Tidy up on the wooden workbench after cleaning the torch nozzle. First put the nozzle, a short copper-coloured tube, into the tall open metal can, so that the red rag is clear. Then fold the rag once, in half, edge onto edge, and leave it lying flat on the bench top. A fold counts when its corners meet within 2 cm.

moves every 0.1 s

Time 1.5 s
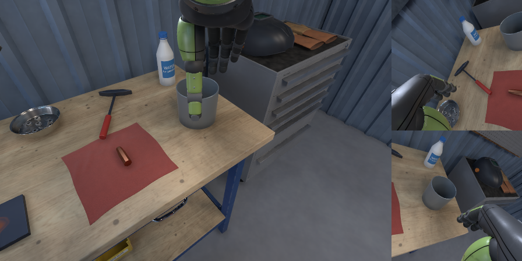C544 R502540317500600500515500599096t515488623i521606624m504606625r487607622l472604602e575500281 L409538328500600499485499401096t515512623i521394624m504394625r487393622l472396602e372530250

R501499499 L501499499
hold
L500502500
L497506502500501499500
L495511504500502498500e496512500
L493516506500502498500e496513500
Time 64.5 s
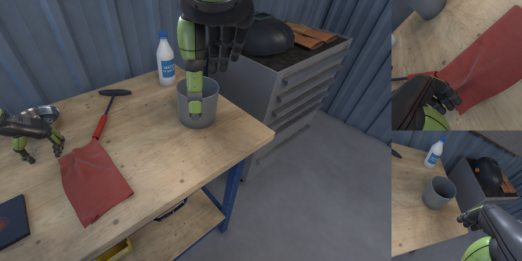C544 R502540317500600500515500599096t515488623i521606624m504606625r487607622l472604602e575500281 L395616346489599492419486443044t515483624i521424625m504424625r487423622l473421609e370560264

L518498513503500496500
L528497521504500494500
L535496526505500493500
L538496528506500493500e509510521
L538496529506499492500
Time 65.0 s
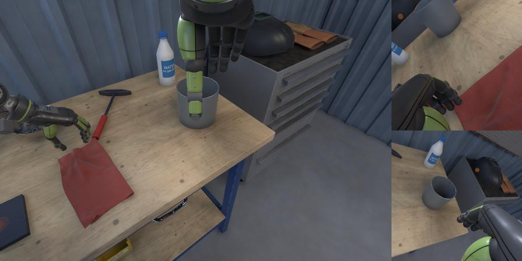C544 R502540317500600500515500599096t515488623i521606624m504606625r487607622l472604602e575500280 L412615360501600500418501442044t515483624i521424625m504424625r487423622l473421609e374565273

L537497528507499492500
L535500526506500493500
L525508518504500495500
L515515510503500497500
L507516503
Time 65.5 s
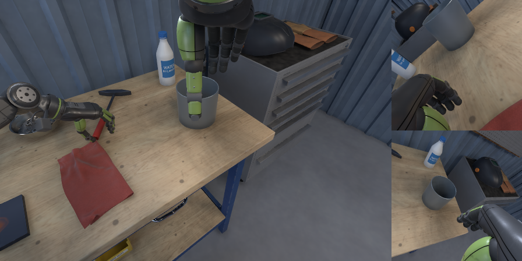C544 R502540316500600500515500599096t515488623i521606624m504606625r487607622l472604602e575500280 L426620371511599508419514442044t515483624i521424625m504424625r487423622l472421609e379572283

L503512500
L500508499
L500505499
L501502499
hold
hold
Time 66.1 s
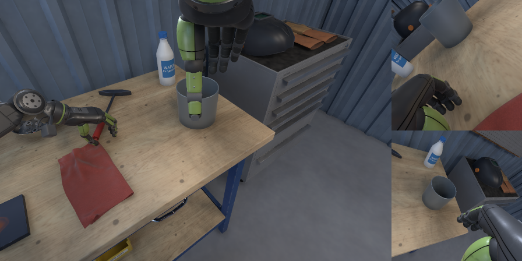C544 R502540317500600500515500599096t515488623i521606624m504606625r487607622l472604602e575500281 L426623371511599508419514442044t515483624i521424625m504424625r487423622l472421609e380574283

hold
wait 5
L501492497t500495500i500505500m500505500r500506500l500504500
L500481494499501501500
L499467489498503503500t500495500i500505500m500505500l500504500
L500458483497504505500t500496500m500501500r500505500l500506500
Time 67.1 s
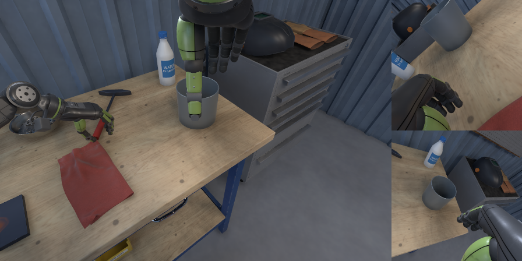C544 R502540316500600500515500599096t515488623i521606624m504606625r487607622l472604602e575500280 L426616368509599506418511444035t515479624i521428625m504429625r487429622l472425609e379571282

L499456476497504506500t501485497i500508499m500504499r500505500l500506500
L497457471497504506500t500496499i500503500m500502500r500501500l500502500
L496459469496503505500t500502500i500499500m500501500r500497500l500498500
L497460469496503505500m500499501
L497461469496504505500
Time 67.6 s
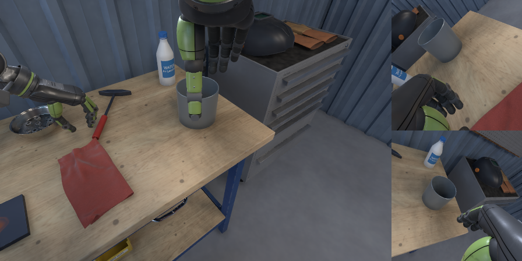C544 R502540316500600500515500599096t515488623i521606624m504606625r487607622l472604602e575500281 L423594354498600500414499449029t515475624i521430625m504431625r487430622l472428609e375563277

L497461469497504505500m500499500
L497461468497504505500
L498462469496504505500e497489497
L498471477497503504500
L499481485498502503500
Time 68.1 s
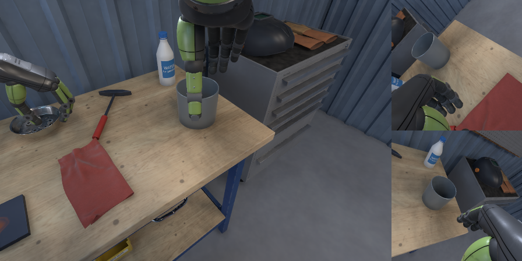C544 R502540317500600500515500599096t515488623i521606624m504606625r487607622l472604602e575500281 L421575338489599495411488455032t515477624i521429625m504430625r487429622l472427609e373557274

L500490492
hold
hold
hold
hold
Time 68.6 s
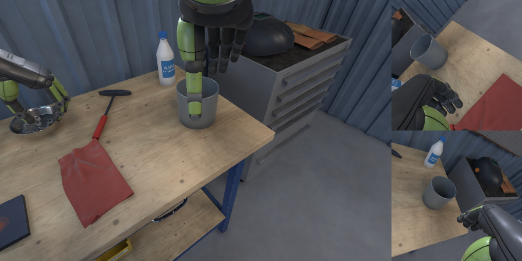C544 R502540317500600500515500599096t515488623i521606624m504606625r487607622l472604602e575500281 L420572336488599494411486456032t515477624i521429625m504430625r487429622l472427609e373557274

hold
hold
hold
hold
hold
